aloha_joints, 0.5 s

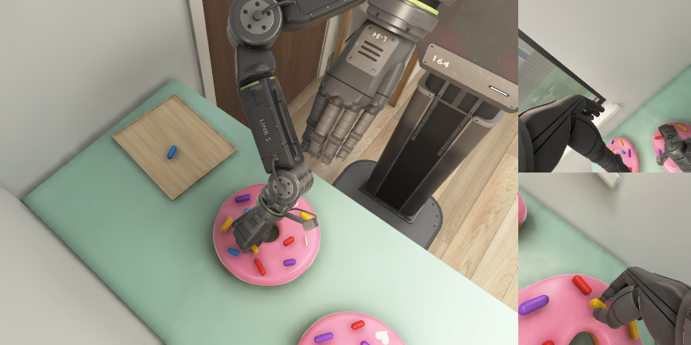R joints 86 32 -122 92 39 -57 104, 577 -166 869, 0 0 -100, 96 -27 0, 3, tips 13 27 104, 14 48 105, 5 38 53, -8 35 47, -18 35 43. L joints 147 -4 -120 72 120 -69 65, 515 -90 1325, 0 0 -100, -100 0 0, 81, tips 13 10 103, 18 -89 104, 3 -90 105, -11 -90 102, -24 -88 86. Torso joints 784. Base. Camera 783 14 1683, -38 -31 -87, -63 77 1
[2.564, -0.065, -2.086, 1.263, 2.097, -1.206, 1.137, 1.00, 0.013, 0.010, 0.103, 0.018, -0.089, 0.104, 0.003, -0.090, 0.105, -0.011, -0.090, 0.102, -0.024, -0.088, 0.086, 1.501, 0.563, -2.123, 1.613, 0.687, -0.999, 1.812, 0.04, 0.013, 0.027, 0.104, 0.014, 0.048, 0.105, 0.005, 0.038, 0.053, -0.008, 0.035, 0.047, -0.018, 0.035, 0.043, 0.784, 0.000, 0.000, 0.000]

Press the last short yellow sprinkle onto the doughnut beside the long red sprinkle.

[2.565, -0.065, -2.086, 1.265, 2.097, -1.206, 1.137, 1.00, 0.013, 0.010, 0.103, 0.018, -0.089, 0.104, 0.003, -0.090, 0.105, -0.011, -0.090, 0.102, -0.024, -0.088, 0.086, 1.508, 0.567, -2.120, 1.621, 0.694, -1.003, 1.807, 0.00, 0.014, 0.039, 0.100, 0.015, 0.036, 0.101, 0.005, 0.038, 0.053, -0.009, 0.034, 0.048, -0.018, 0.035, 0.043, 0.784, 0.000, 0.000, 0.000]
